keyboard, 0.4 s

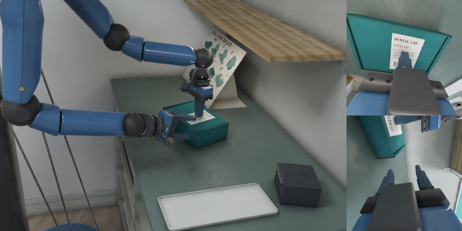R 81 614 1124, 81 28 51, 24 -96 15, 60. L 131 647 1302, 2 100 1, 54 0 -84, 0. Base. Camera 735, 2 45 89, 100 -5 0

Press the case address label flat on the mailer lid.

R> d2 r2 s6 L> f11
